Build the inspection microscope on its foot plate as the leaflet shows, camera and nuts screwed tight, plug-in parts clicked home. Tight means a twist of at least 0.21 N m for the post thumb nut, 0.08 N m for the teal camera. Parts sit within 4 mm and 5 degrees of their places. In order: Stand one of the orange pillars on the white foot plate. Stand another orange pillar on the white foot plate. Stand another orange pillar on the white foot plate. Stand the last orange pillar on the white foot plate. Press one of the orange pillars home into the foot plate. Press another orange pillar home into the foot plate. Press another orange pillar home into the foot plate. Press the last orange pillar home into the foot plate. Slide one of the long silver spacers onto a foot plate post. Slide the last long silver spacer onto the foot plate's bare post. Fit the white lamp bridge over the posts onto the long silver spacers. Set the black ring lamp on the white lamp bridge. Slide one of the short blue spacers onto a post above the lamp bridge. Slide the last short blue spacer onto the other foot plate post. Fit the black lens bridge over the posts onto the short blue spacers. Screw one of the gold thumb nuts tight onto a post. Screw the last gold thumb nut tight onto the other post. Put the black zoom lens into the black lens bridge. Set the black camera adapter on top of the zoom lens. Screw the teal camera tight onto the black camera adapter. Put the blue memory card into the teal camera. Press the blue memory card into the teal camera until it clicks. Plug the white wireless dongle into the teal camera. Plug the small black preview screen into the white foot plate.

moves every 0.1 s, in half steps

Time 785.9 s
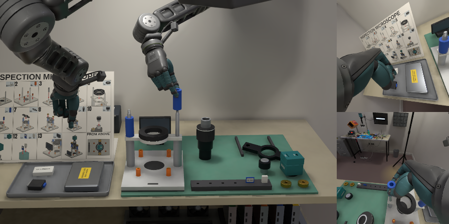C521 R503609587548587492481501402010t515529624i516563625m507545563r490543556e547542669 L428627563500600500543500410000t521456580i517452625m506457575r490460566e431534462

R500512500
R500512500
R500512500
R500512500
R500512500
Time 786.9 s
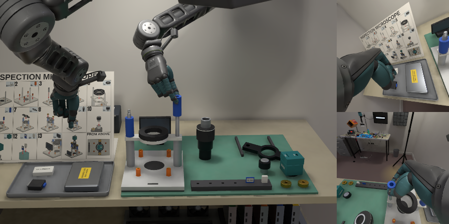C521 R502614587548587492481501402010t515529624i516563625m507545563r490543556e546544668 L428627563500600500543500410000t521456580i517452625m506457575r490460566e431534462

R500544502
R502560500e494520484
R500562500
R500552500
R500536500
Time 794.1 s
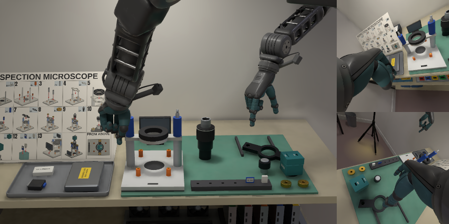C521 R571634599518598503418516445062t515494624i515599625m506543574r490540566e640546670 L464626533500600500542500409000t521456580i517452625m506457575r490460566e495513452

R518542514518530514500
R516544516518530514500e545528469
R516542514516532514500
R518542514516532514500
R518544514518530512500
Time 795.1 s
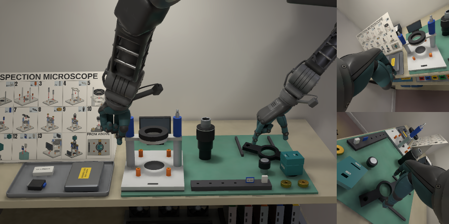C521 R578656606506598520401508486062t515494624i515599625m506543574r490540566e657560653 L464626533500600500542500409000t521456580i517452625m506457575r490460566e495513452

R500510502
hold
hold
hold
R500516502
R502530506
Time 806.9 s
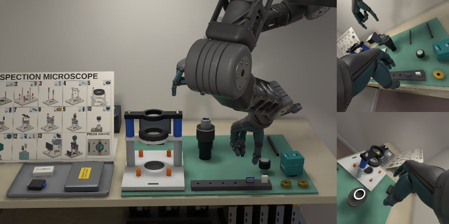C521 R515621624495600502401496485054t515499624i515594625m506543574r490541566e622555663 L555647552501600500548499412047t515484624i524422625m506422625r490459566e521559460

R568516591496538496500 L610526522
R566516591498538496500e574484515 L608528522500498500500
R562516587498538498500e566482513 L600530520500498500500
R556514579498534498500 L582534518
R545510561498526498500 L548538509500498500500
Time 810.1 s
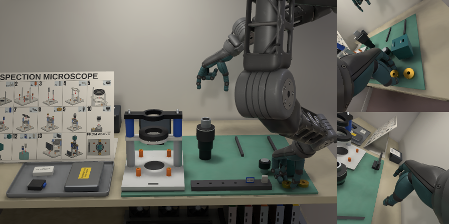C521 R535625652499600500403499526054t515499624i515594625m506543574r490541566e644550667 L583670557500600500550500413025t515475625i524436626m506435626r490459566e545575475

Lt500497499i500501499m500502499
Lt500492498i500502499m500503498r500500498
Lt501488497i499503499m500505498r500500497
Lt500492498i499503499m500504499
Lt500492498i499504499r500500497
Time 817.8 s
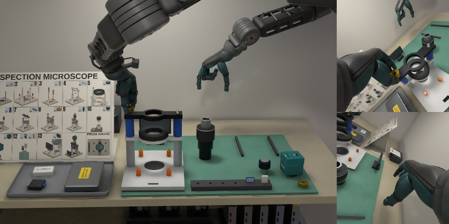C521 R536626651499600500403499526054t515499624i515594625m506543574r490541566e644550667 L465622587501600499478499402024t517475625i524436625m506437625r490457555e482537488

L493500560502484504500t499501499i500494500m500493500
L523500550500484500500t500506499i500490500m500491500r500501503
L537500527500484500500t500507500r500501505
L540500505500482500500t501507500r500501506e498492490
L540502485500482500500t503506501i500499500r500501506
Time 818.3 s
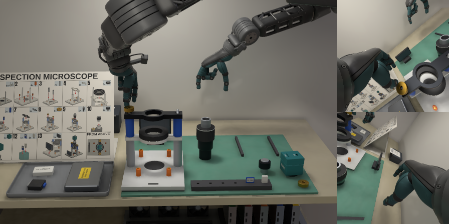C521 R535625652499600500403499526054t515499624i515594625m506543574r490541566e644550666 L468621598500600500491500400037t511478623i524426625m506426625r490458560e481538493

L527504465500482498500t505507501r500501505
L507506452498484498500t505509501r500501504
L481506454498482500500t503513502
L459502467500482502500t498512501
L454500491500484500500
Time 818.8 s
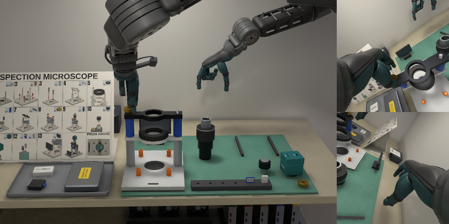C521 R536626652499600500403499526054t515499624i515594625m506543574r490541566e644550667 L468622589500600500506500400045t519486625i524426625m506425625r490460566e482536485

L456500513500484500500t496500500
L471500533500484500500t498494500
L489500540500484500500t498493500
L511500540500484500500t500491500
L531500529500484500500t502492499
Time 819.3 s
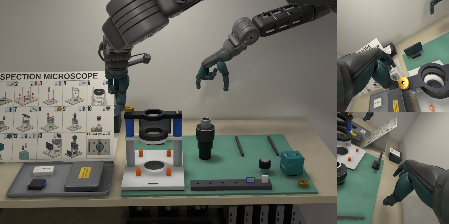C521 R535625652499600500403499526054t515499624i515594625m506543574r490541566e644550667 L461622595500600499520499402044t511485625i524426625m506425625r490460566e482539491

L540500511500484500500t504493499
L542504487500482500500t506497500
L527504465500482500500t506501501
L507502454500484500500t503504501
L485504456500484500500t501508501
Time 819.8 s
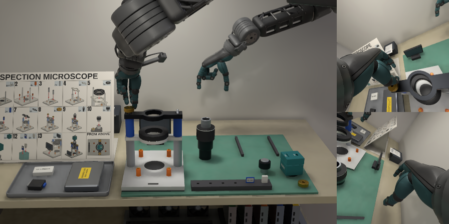C521 R536625652499600500403499526054t515499624i515594625m506543574r490541566e644550667 L469622593500600500533500406031t520472623i524426625m506425625r490460566e485541486

L465504465500484500500t497510501
L452502481498484500500t493510501
L446502501498484502500t490507501
L456498525500484502500t489499500
L481498542502484502500t491493499
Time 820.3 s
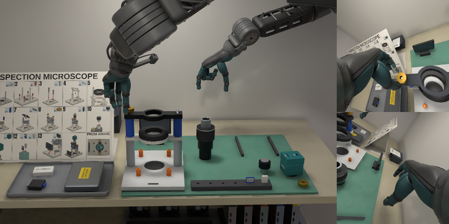C521 R535626651499600500403499526054t515499624i515594625m506543574r490541566e644550667 L460623590501600499547499412049t515490625i524426625m506425625r490460566e486542486

L507498542502484502500t495491499
L527498533500484500500t500490500
L538500513500484500500t504492500
L544502493500484500500t507496501e510510490
L533504469500482500500t508501501
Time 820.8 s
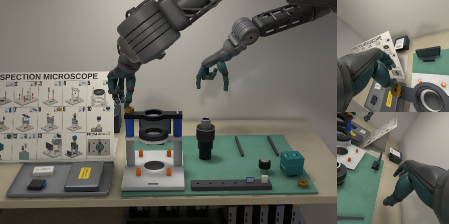C521 R535625652499600500403499526054t515499624i515594625m506543574r490541566e644550667 L463622596500600500557500418034t508475623i524426625m506425625r490460566e488547489

L515504454500482498500t507506501
L491506450498484498500t504512502
L469506457498484500500t498515502
L453506473498484502500t492517502
L446506489496482502500t486515502
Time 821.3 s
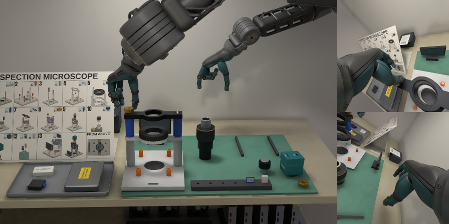C521 R536625652499600500403499526054t515499624i515594625m506543574r490541566e644550667 L464622590501600502569500428038t533479623i524426625m506425625r490460566e489546484

L452506505496482502500t479510501
L464506517496484504500t475502501
L484508518496486504500t473493500
L506508518496486504500t473487500
L528506503498486504500t477487498
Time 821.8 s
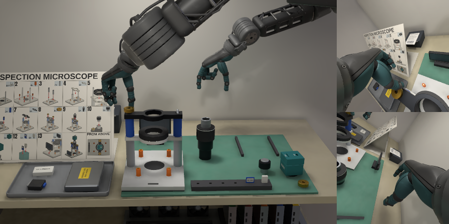C521 R536625652499600500403499526054t515499624i515594625m506543574r490541566e644550667 L460622596502600500580499440049t520490625i524426625m506425625r490460566e490551492

L544504487500486502500t481488497
L539502463500486502500t487493498
L525502440498486502500t491500499e505490454
L507500438496488500500t493504500
Lt494505500
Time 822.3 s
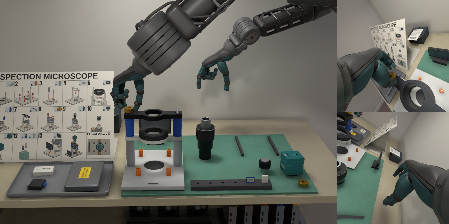C521 R536626652499600500403499526054t515499624i515594625m506543574r490541566e644550667 L468623587500600500587500451037t505477623i524426625m506425625r490460566e492552486

L496498492500500500500t503503501
L502500502t510503501
Lt510502501
L500500498t507501501
hold
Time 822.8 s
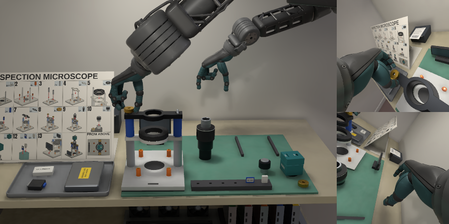C521 R535625652499600500403499526054t515499624i515594625m506543574r490541566e644550667 L467622586500600500587500451040t513481624i524426625m506425625r490460566e492551485

L486502490
L461502473t501500500
L444500481
L444500511
L463500541
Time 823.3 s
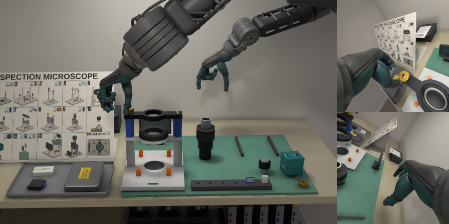C521 R535626651499600500403499526054t515499624i515594625m506543574r490541566e644550667 L459623583500600500587500451040t515481625i524426625m506425625r490460566e491549485

L489500550
L513500546
L533500537
L544502517t503502500
L548504493
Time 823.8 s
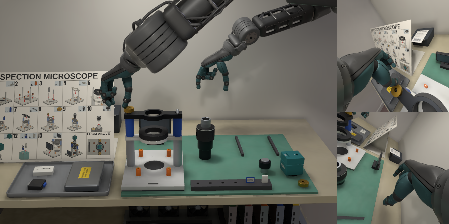C521 R535625652499600500403499526054t515499624i515594625m506543574r490541566e644550667 L460622594500600500587500451035t514475624i524426625m506425625r490460566e491553493

L539506471t503507501e503494474
L521506456t500510501
L495504452t497511501
L473504459t493508501
L460500479t492503500
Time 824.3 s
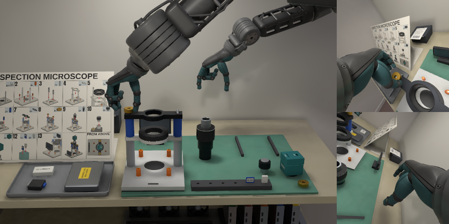C521 R536626652499600500403499526054t515499624i515594625m506543574r490541566e644550667 L463623586501600500587499451047t520488625i524426625m506425625r490460566e492550486

L454500501t492497500
L466498525t495494500
L485498540t499493500
L509500542t501494500
L529500535t505494500
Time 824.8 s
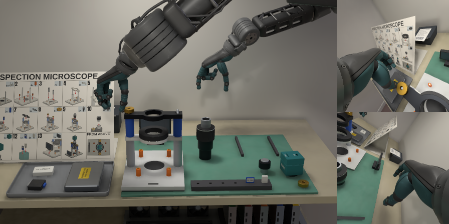C521 R535626652499600500403499526054t515499624i515594625m506543574r490541566e644550666 L457623591500600500587500451041t507481624i524426625m506425625r490460566e491551491

L542502517t508498500
L548502495t508502501
L539506473t506506501
L523506458t503511502e499488464
L497504452t498512501
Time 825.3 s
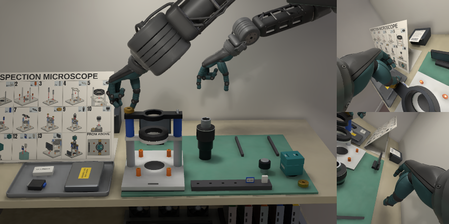C521 R536625652499600500403499526054t515499624i515594625m506543574r490541566e644550667 L465622592500600501587500450032t520473624i524426625m506425625r490460566e492552489

L473504457t495511501
L460502475t491506500
L452500499t490499500
L464498525t493494499
L481498540t496491499
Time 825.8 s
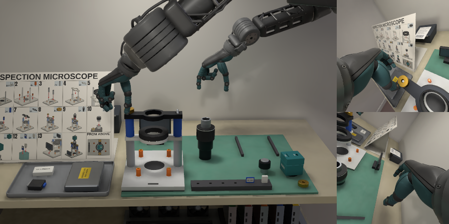C521 R535626652499600500403499526054t515499624i515594625m506543574r490541566e644550667 L457623587501600500587499451050t511491624i524426625m506425625r490460566e491550487

L505498544t501489499
L527498539t505490500
L548500523t508494501
L560504501t509500501
L551504471t506504501e507498472
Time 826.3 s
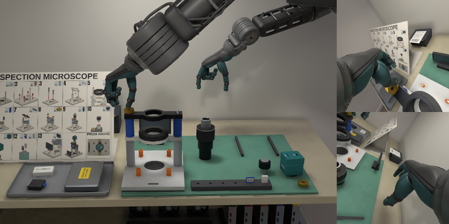C521 R535625652499600500403499526054t515499624i515594625m506543574r490541566e644550667 L464622594500600500587500450034t515475624i524426625m506425625r490460566e492554493

L529502443t502505501e501482450
L509498448t499504500
L503500472
L502500496500500500500
hold
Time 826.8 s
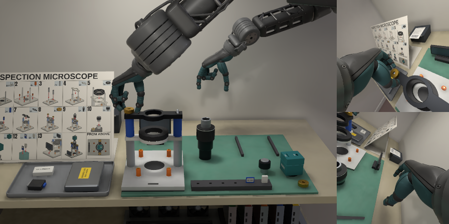C521 R536626652499600500403499526054t515499624i515594625m506543574r490541566e644550667 L468623586500600500587500451040t515481624i524426625m506425625r490460566e492551485

hold
hold
Lt500499500i500501500m500501500
L500500500500502500500t500496500i500505500m500505500
hold
L498500500500502500500t500496500i500505500m500505500
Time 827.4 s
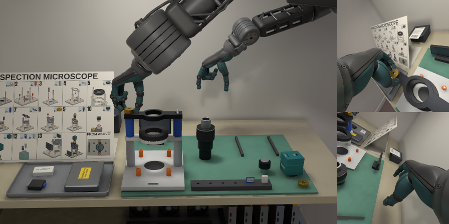C521 R535625652499600500403499526054t515499624i515594625m506543574r490541566e644550667 L468623586500600500587500450032t515477624i524430625m506430625r490460566e492551484

Lt500497500i500505500m501505500
L496500500t500497500i500505500m501505500
L498500500t499497500i500505500m500505500
Lt499497500i500499500m500505500
Lt500501500i500499500m500505500
Lt500495499i499505499m500503499
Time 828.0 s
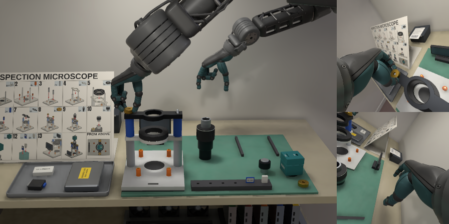C521 R535625652499600500403499526054t515499624i515594625m506543574r490541566e644550667 L467623586500600500586500450025t515475624i524433626m507436626r490460566e492551485

L502500500500504500500t501483495i499511497m499507496r500500498
L502502500500520500500t501482495m499508496r500500497
L502500500500538500500t502481495i499510497m499509496
L500500498500558500500t502480494i498511497m500509496r500500497
L500500498500570498500t502479494i498512497m500510496r500500497
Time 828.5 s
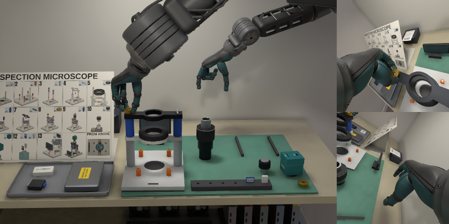C521 R535625652499600500403499526054t515499624i515594625m506543574r490541566e644550667 L467623586500600500576500435021t515472624i524436625m505437625r490460563e490547482

L500500498500576498500i498513496
L502502498500576500500t502476492i498515495m500512495r500499497
L502502498500570500500t502474490i497516494m500514494e464444511
L502502496500562498500t502472489i497517494r500499497
L500502496498558498500
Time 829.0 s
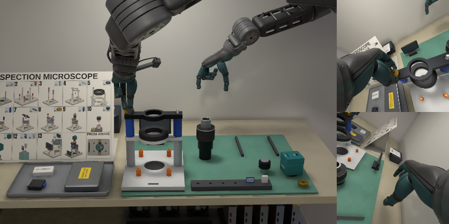C521 R535625652499600500403499526054t515499624i515594625m506543574r490541566e644550666 L467622586500600500518500402020t516471624i524436625m506437625r490459558e482534482

L500502496498558500500m500515493r500499498
L498502496498560500500
L498502496498566500500
L500502496498570500500
L500500496500576498500
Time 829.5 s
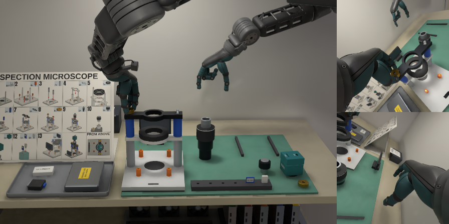C521 R536625652499600500403499526054t515499624i515594625m506543574r490541566e644550666 L466623586499600499465499406020t517471624i525435625m507436625r490458556e480533489

L500500494498578498500
L498500494498578500500
L498500494498578500500e493506572
L498500494498580500500
L498500494496576500500t499474490i496518494r500499499
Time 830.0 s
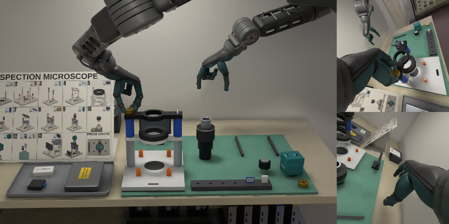C521 R536625652499600500403499526054t515499624i515594625m506543574r490541566e644550666 L466623586499600500418500443020t518471624i525435626m507437625r490458556e479537505

L498500492496558500500
L496500492496540500500
L498500498500482500500
Lt495474490m499514494
hold
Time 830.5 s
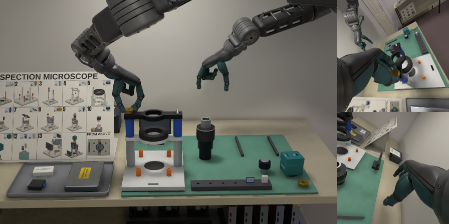C521 R536625652499600500403499526054t515499624i515594625m506543574r490541566e644550667 L466623586500600500407500462020t519471624i524435626m507437625r490457555e480538509

hold
hold
L498500496498508502500t496474490
L496500492496516502500
L496500492496524502500
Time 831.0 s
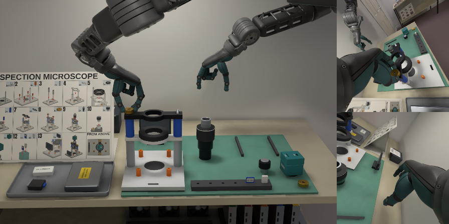C521 R536626652499600500403499526054t515499624i515594625m506543574r490541566e644550666 L466623586499600500406499466020t518471624i524435626m506436625r490457555e480538510

L496500494496530500500
L496500494496526500500t495474490m500515493e501494528
L496500494498518500500
L498500498500498500500
Lt493474490
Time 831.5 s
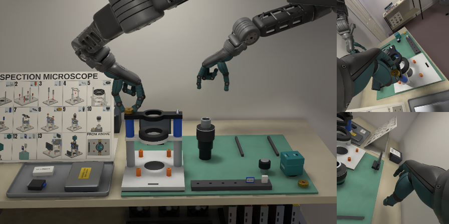C521 R536625652499600500403499526054t515499624i515594625m506543574r490541566e644550666 L467623586500600500402500480020t518471624i523435626m506437625r490457555e480537514

hold
hold
hold
L498500496496508502500
L496500494496514502500
L496500494496520502500
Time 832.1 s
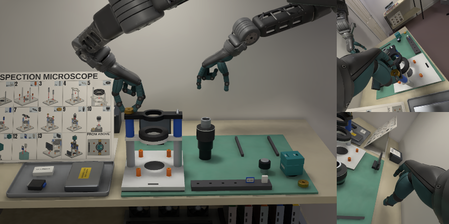C521 R536625652499600500403499526054t515499624i515594625m506543574r490541566e644550666 L467623586499600499402499482020t518471624i523435626m506437625r490457555e480537515

L496500494498522500500t492474490i498517494
L496500494498522500500
L496500494498520502500
hold
hold
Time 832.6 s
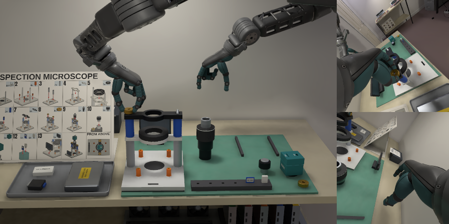C521 R536625652499600500403499526054t515499624i515594625m506543574r490541566e644550666 L467623586499600499400499496020t518471624i523435626m506437625r490457555e480537519

L498500494496508500500t491474489
L498500494496516500500
L498500496498518500500
L498498496498516502500
L498498496498510502500
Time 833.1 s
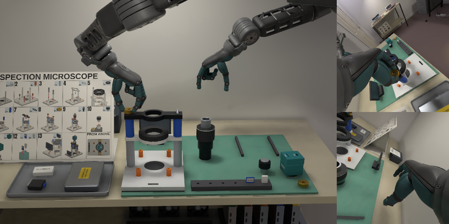C521 R536626652499600500403499526054t515499624i515594625m506543574r490541566e644550666 L467623585499600499400499505020t517471624i523436625m506437625r490457555e481537521

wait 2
Lt494486496i499508498m500508497
Lt501500500i500500501m500501500
Lt500502500i500498500m500498500
Lt500504500i500496500m500496500
Lt498510500i500490499m500490500r500501502
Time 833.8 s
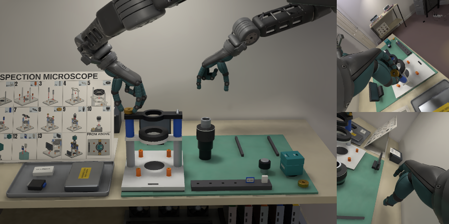C521 R536625652499600500403499526054t515499624i515594625m506543574r490541566e644550666 L466622585498600498400498507027t518474624i523432626m505432626r490457555e481537522

Lt498512500i500487499m501486499r500501505
Lt498509500i500491499r500501505
Lt499504500i500496500m501495500r500501505
Lt499501500m500501500r500501505
Lr500501505
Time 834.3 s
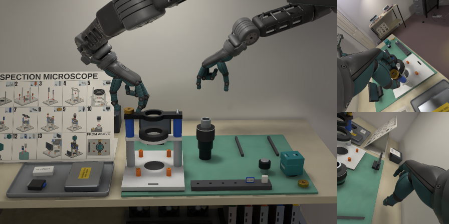C521 R535626652499600500403499526054t515499624i515594625m506543574r490541566e644550666 L466622585498600498400498508048t516485624i524422625m506421625r490459563e481537522

Li500501500r500501504
hold
hold
hold
L500486500
L500464500
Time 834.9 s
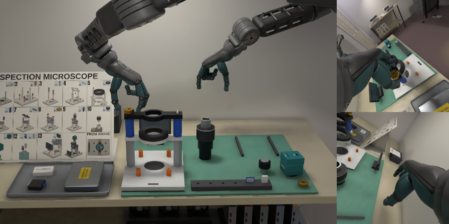C521 R536626652499600500403499526054t515499624i515594625m506543574r490541566e644550666 L467621585498600498400498508047t515485624i524422625m506422625r490460566e480537521

L514450494
L540456483
L569478469e489488434
L589502460500498498500e497496430
L601518454500496498500e503504432
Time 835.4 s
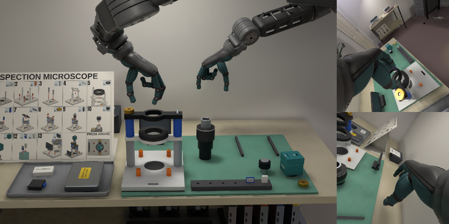C521 R535625652499600500403499526054t515499624i515594625m506543574r490541566e644550666 L481614579498600498400498507047t515485624i524422625m506422625r490460566e478533508

L605524454
L605524454
L605524456500498498500
L605524456
L605526458500498500500e511508464
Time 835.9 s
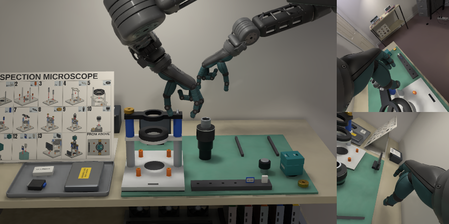C521 R536625652499600500403499526054t515499624i515594625m506543574r490541566e644550666 L509621567499600498400499505047t515485624i524422625m506422625r490460566e480536494

L607528462500498500500e511512474
L607530466500496500500e514518482
L607534472e516526492
L608536478500498498500e518532502
L608540486502498498500e520538512
